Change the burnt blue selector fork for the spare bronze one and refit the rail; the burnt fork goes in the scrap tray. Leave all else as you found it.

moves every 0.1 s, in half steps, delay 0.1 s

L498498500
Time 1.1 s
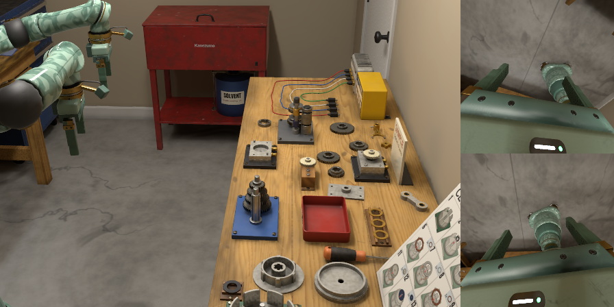C529 R399662557500600500511500401110e396603486 L398659655500600500509500400110e328622669

R498500500
R493500503504502503500
R486502510507504507500 L500500500
R477504519510506512500e503508496
R468504528516508516500e503508496
R459502534521510521500e505516495
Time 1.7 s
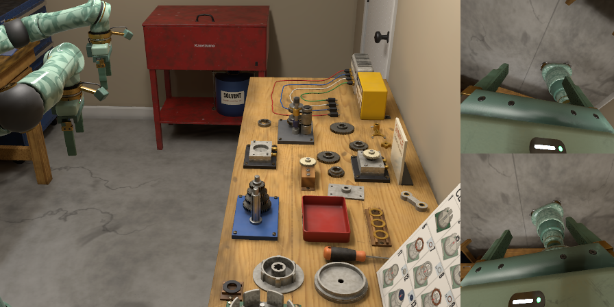C529 R396662559496600504508505400110e397605485 L398659655500600500509500400110e328622669

R450500541526516528500e505520491
R443494548529520535500e507528491
R435484555530526543500e510534487
R433470561533530549500e508536487
R432456563534536557500e507536483
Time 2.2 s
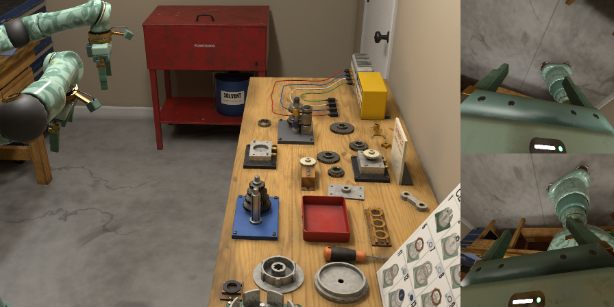C529 R383661571473592529489527404110e398611483 L398659655500600500509500400110e328622669

R436440564533542565500e507542483
R446424563532546575500e505544477
R463410559530550585500e503548476
R484396554527554593500e502548474
R507394548522556600500e501554478
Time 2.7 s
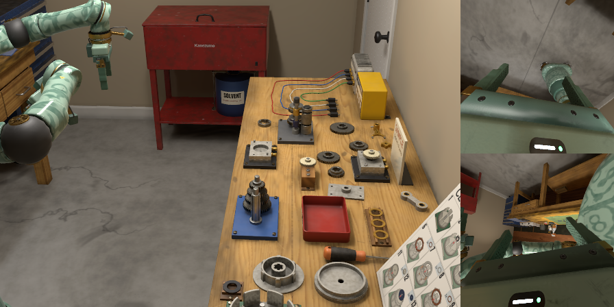C529 R368645588446552567437528428110e399620479 L398659655500600500509500400110e328622669

R535396539517556609500e499556476
R562406529512556615500
R580422518509554621500
R594448509506550626500
R600476504502546630500
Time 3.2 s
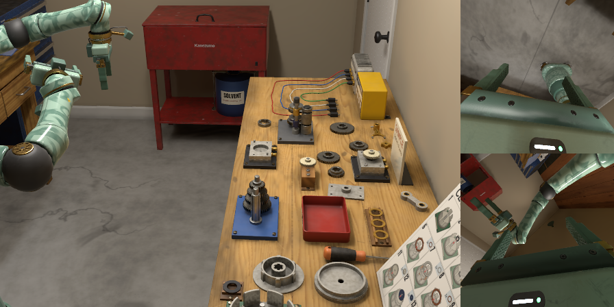C529 R378620597467494594417455469110e399633474 L398659655500600500509500400110e328622669

R599506502498544629500
R587534498496540629500
R571560496494538626500
R554580492491536622500
R532596488487534615500
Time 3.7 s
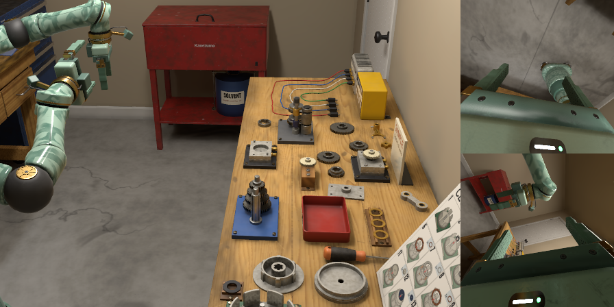C529 R402623598520490598503401489110e397644474 L398659655500600500509500400110e328622669

R512606484484534609500e493534517
R493608477484534599500e495528518
R482602471481532588500e494526515
R470596467479530578500e493526517
R462588466476528569500e493524517
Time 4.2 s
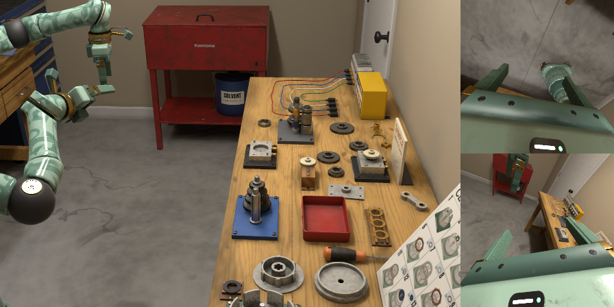C529 R405650593539532586581443485110e396654477 L398659655500600500509500400110e328622669

R459578464475526559500e494522515
R459564464477522549500e492518513
R461554464478520541500e492516511
R464544467481518536500e495514509
R468534471484514528500e497512508
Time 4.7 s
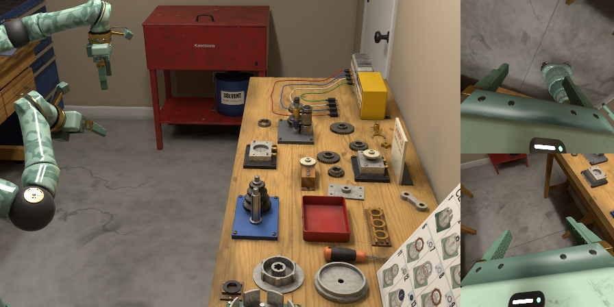C529 R395670584530566569595486472110e393660481 L398659655500600500509500400110e328622669

R473526476487510520500e497510508
R481518481488506514500e497508506
R486512488493504509500e497504506
R493506493495504505500e499502504
Re500500502
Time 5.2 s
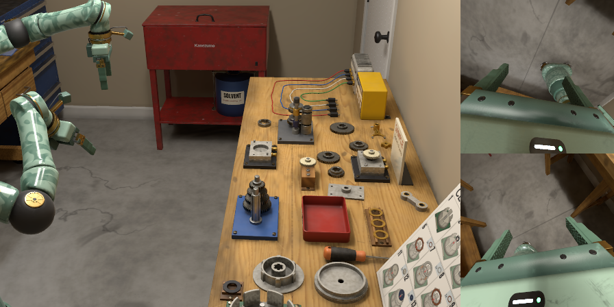C529 R389676578522578558594500465110e392662482 L398659655500600500509500400110e328622669

R500498500500500500500
hold
hold
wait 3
B501501499
B503503498
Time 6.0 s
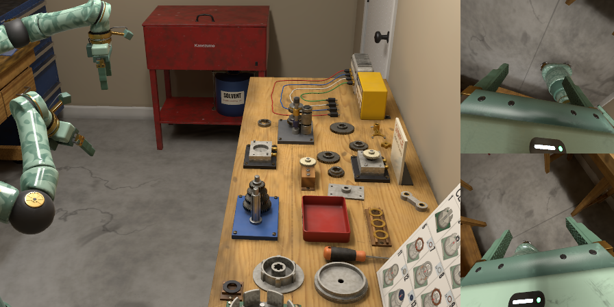C529 R389677578522579558593500464110e392662482 L398659655500600500509500400110e328622669

B505505497
B506506496
B507507495
B508508494
B509509494
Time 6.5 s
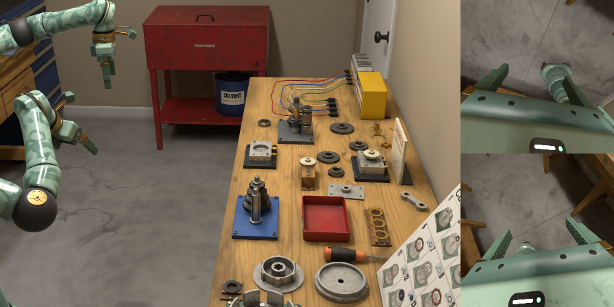C529 R391677580523579557593500463110e393662484 L401659657500600500508500400110e332622672

B510510493
B512512492
B514513490
B515515490
B515516489
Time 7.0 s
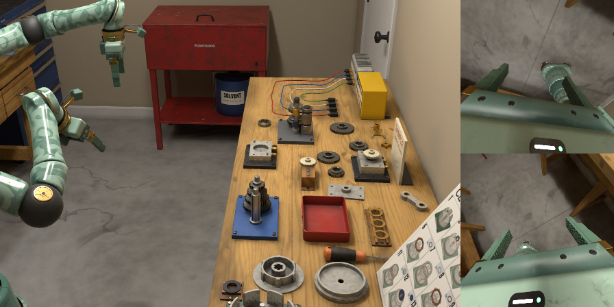C529 R396676584525579557592500460110e396662488 L408659661500600500505500400110e339622678

R498500500 B517517488
B518517488
B519519487
B520520486
B521521485
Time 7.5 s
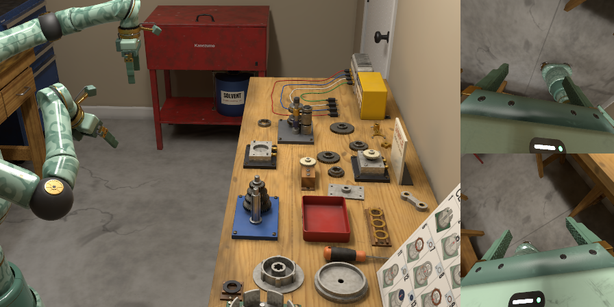C529 R404677591527579556590500456110e400662495 L419659667500600500501500400110e352622687

B522522485
B523523484
B524523484
B525524483
B526525482
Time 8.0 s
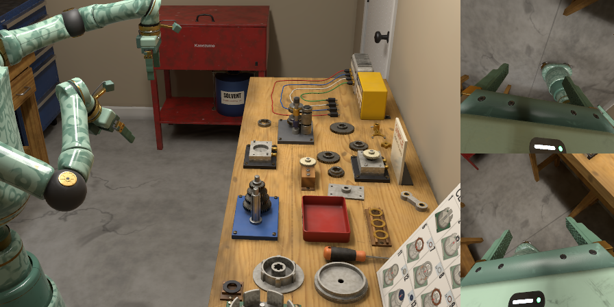C529 R415677599530579554587500451110e405662503 L435659674500600500495500400110e368622698

B527526481
B527526482
B528527481
B528527481
B528528480
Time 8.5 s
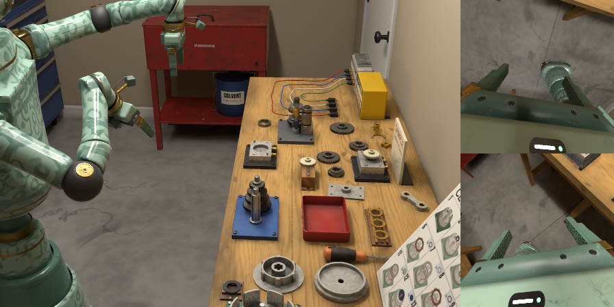C529 R428677607534579552584500446110e412662513 L453659681500600500489500401110e389622709

B529529480
B530529480
B530529479
B530529479
B530529479
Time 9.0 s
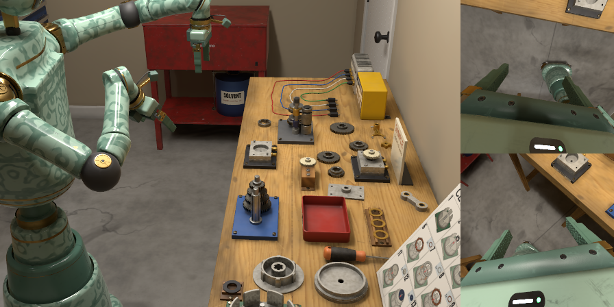C529 R444677616537579549580500440110e421662522 L474659687500600500481500402110e412622720

B531530479
B531530479
B531530479
B530530479
B530530479
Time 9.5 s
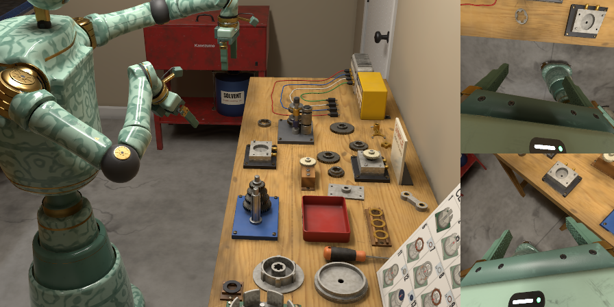C529 R461677623541579546575500434110e431662532 L497659692500600500474500404110e437622730

B531529479
B530529480
B530529480
B529529480
B529528480
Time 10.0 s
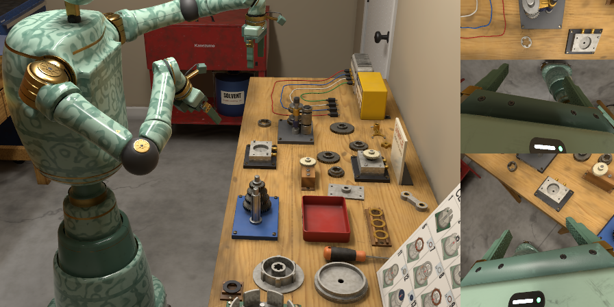C529 R478677629544579543569500428110e441662541 L519659695500600500467500406110e462622737

B529528480
B528527480
B527527481
B527526482
B526525482
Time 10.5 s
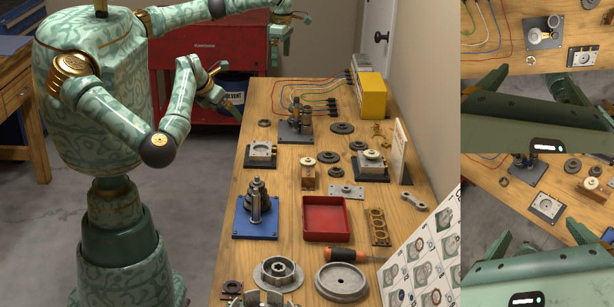C529 R494677633547579539564500423110e451662548 L540659696500600500460500408110e486622742

B525524483
B524524483
B524523484
B523523484
B522522485
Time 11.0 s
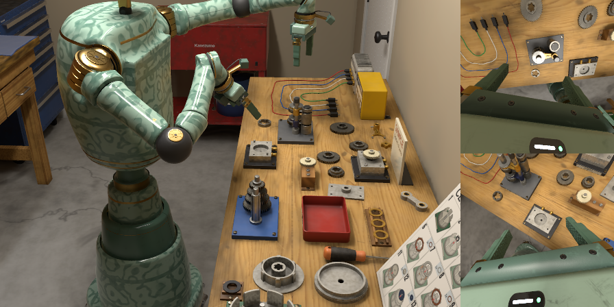C529 R509677636550579536559500419110e461662554 L559659696500600500454500411110e508622746

B521520486
B520519486
B518518487
B517518488
B517517489
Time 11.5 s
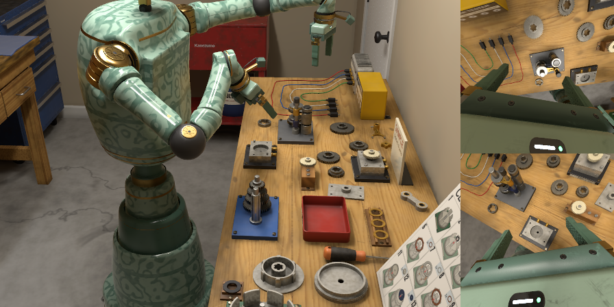C529 R522677638552579534555500416110e469662558 L574659695500600500449500414110e526622747

B515515489
B514513490
B513512491
B512512492
B510511493
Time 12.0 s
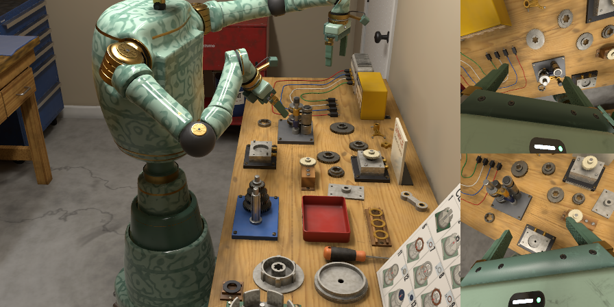C529 R530677639553579532552500414110e475662561 L585659694500600500446500416110e539622748

B509509494
B507507495
B506506496
B505505497
B504504497
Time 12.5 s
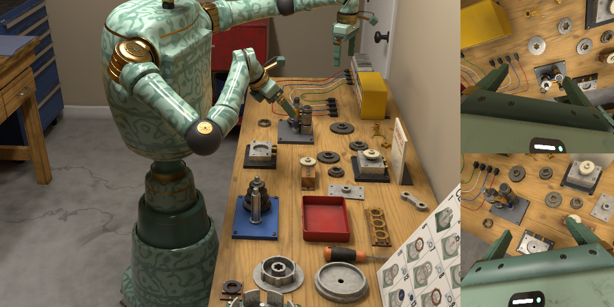C529 R536677639554579531550500413110e478662563 L592659693500600500444500417110e547622748

hold
hold
hold
hold
hold
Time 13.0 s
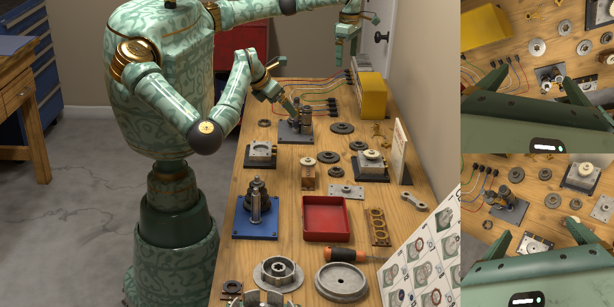C529 R537677639554579530549500413110e479662563 L593659693500600500444500417110e549622748

hold
L498498500
hold
hold
hold
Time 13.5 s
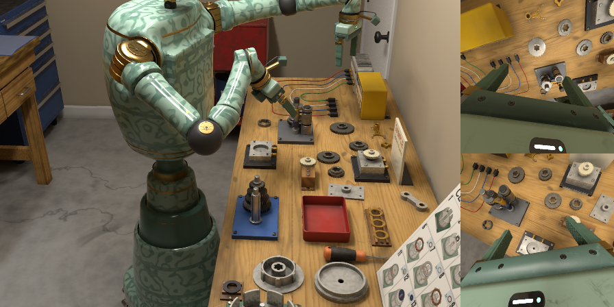C529 R537677639554579530549500413110e479662563 L593659693500600500444500417110e548622748

L506512499501492496494
L516524498501482492484
L525538497499474490500
L529546498500470486489
L531550498500466486500
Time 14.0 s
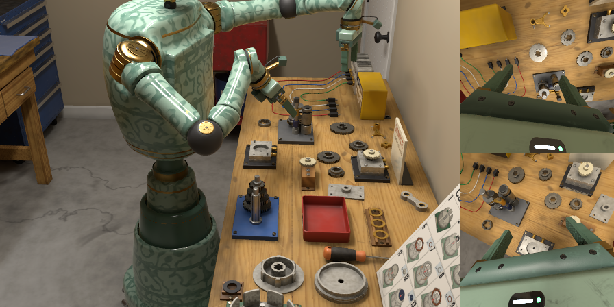C529 R537677639554579530549500413110e479662563 L597665693506600500456503410083e549625748

L531548498500466484490
L533548497500466484500
L533550497500466484490
L533548499500466486500
L531548498500466486489
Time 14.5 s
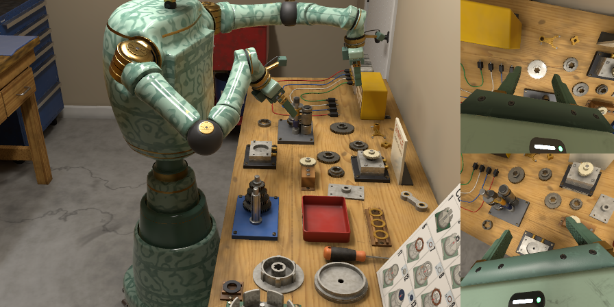C529 R537677639554579530549500413110e479662563 L606678692518598505487507401063e549631746

L531548498500466484500
L533546499500468484490
L532546501500466484500
L533546499500466484495
L533548499500466484500
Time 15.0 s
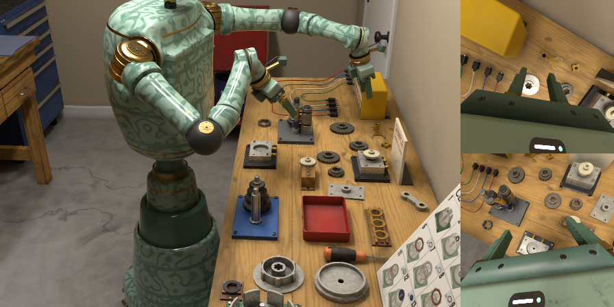C529 R537677639554579530549500413110e479662563 L614691692528595512519507402037e551637740

L531546498500466486500
L530548500500466486500
L530546500500468484500
L528548500500468484500
L524546499500470486500
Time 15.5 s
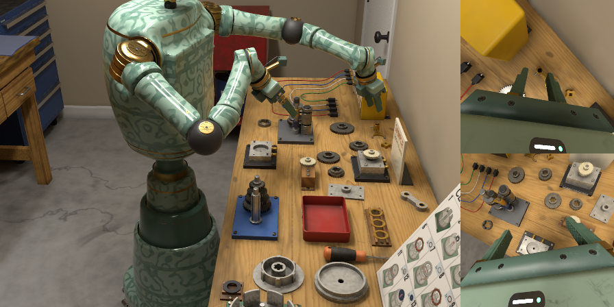C529 R537677639554579530549500413110e479662563 L623704691535591522549503413037e551643730

L516540498501480492500
L510530499501492496500
L504516501500498498500
hold
hold
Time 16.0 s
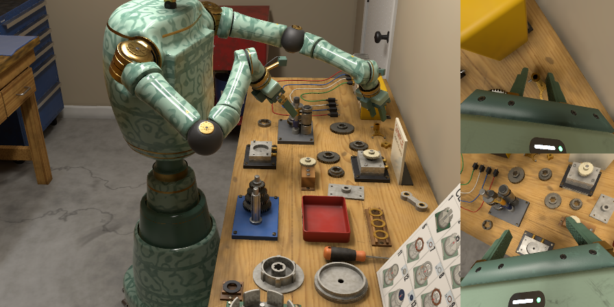C529 R537677639554579530549500413110e479662563 L626712691536589527559500419037e551648721

hold
hold
hold
L498496500
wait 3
L500510500
L498520500
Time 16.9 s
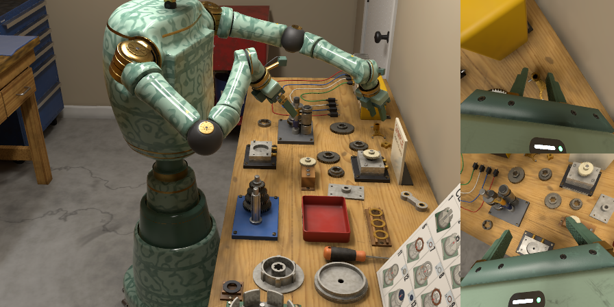C529 R537677639554579530549500413110e479662563 L626712691537589527559500419037e551648722

L498528500500498500500
L498528500
L498526500
L498520500
L498512500
